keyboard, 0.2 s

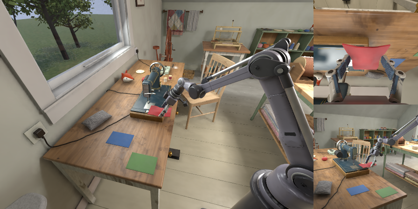R 35 543 639, -44 89 10, -22 0 -98, 85. Camera 640, 0 61 79, 100 0 0

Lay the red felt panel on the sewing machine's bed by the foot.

> d10 f8 w42 x1
